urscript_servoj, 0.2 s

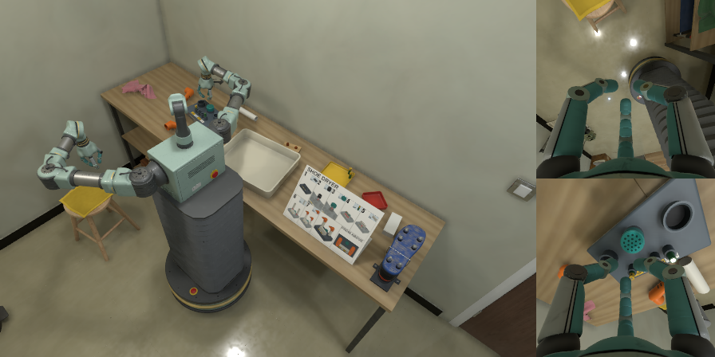R joints 88 67 -80 75 -132 109 47, 523 -549 169, 14 -5 -99, -25 96 -9, 26, tips 0 -21 146, 18 11 146, -18 10 146. L joints 89 42 -88 94 -122 108 -59, 524 220 137, -2 -6 -100, 22 -97 6, 26, tips 0 21 146, 18 -10 147, -18 -10 147. Torso joints 347. Base. Camera -881 590 1429, 40 -52 -75, -76 -65 5
servoj([1.5409, 1.1728, -1.4032, 1.3134, -2.3072, 1.9104, 0.8238]) # right
rq_move(209) # right
set_thumb([0.000, -0.021, 0.146]) # right
set_index([0.018, 0.011, 0.146]) # right
set_middle([-0.018, 0.010, 0.146]) # right
servoj([1.5598, 0.7327, -1.5415, 1.6465, -2.1256, 1.8853, -1.0376]) # left
rq_move(208) # left
set_thumb([0.000, 0.021, 0.146]) # left
set_index([0.018, -0.010, 0.147]) # left
set_middle([-0.018, -0.010, 0.147]) # left
set_torso([0.347])
set_base([0.000, 0.000, 0.0000])

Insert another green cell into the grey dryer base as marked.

servoj([1.5518, 1.2021, -1.3968, 1.3401, -2.3163, 1.9167, 0.8399]) # right
rq_move(208) # right
set_index([0.019, 0.011, 0.146]) # right
servoj([1.5591, 0.7313, -1.5423, 1.6426, -2.1254, 1.8846, -1.0400]) # left
set_index([0.019, -0.011, 0.147]) # left
set_middle([-0.019, -0.011, 0.147]) # left
set_base([0.000, 0.000, -0.0001])
